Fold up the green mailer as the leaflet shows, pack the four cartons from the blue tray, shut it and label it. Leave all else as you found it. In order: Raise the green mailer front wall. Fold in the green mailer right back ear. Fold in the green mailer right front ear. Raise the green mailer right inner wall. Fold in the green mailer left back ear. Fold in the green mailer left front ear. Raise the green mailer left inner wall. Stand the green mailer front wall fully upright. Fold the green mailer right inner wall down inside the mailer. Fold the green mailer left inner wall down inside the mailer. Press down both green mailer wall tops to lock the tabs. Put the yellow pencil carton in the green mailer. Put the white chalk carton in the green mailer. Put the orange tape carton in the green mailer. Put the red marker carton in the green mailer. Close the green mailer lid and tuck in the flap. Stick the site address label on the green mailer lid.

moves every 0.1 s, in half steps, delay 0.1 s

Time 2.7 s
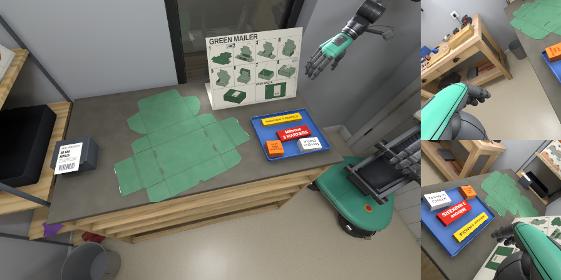C557 R617625413500600501412500452096t515488623i521606624m504606625r487607622l472604602e707570474 L640615313501600500588500548096t515512623i521394624m504394625r487393622l472396602e719589265

hold
B501501499
B503504496
B505507492
B508511488
B510515485
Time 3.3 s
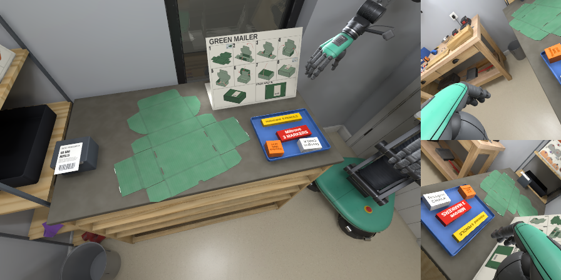C557 R618625413500600500411500454096t515488623i521606624m504606625r487607622l472604602e709570472 L638615312501600500589500546096t515512623i521394624m504394625r487393622l472396602e716589262

B513518481
L501500497 B516521477
B519525473
R499500498 B521528469
B523531466
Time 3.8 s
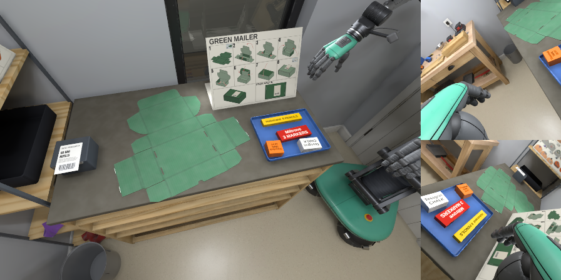C557 R620625411500600500408500461096t515488623i521606624m504606625r487607622l472604602e714570464 L632615309501600500592500539096t515512623i521394624m504394625r487393622l472396602e707589254

B526534463
B528537459
B531540456
B533543453
B535545451
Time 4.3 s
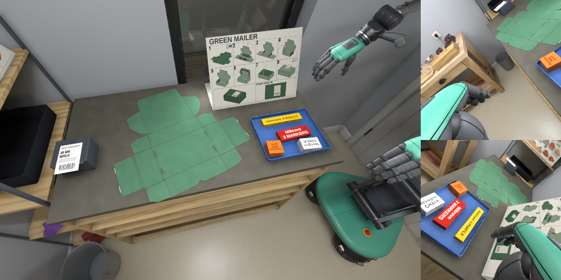C557 R624625407500600500403500476096t515488623i521606624m504606625r487607622l472604602e725570446 L620615304500600500597500525096t515512623i521394624m504394625r487393622l472396602e687589240

B536547448
B538549446
B540551443
B542552442
B543554440
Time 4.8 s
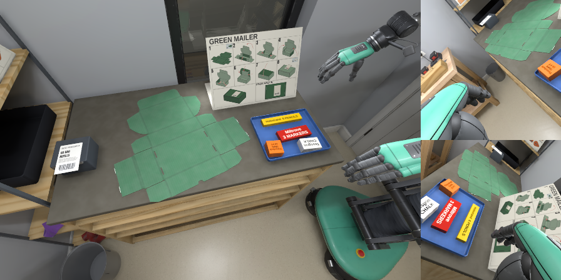C557 R628625401500600500400500498096t515488623i521606624m504606625r487607622l472604602e735570413 L602615301500600500600500503096t515512623i521394624m504394625r487393622l472396602e650589222

B544556438
B545557436
B546557436
B546558435
B547559434
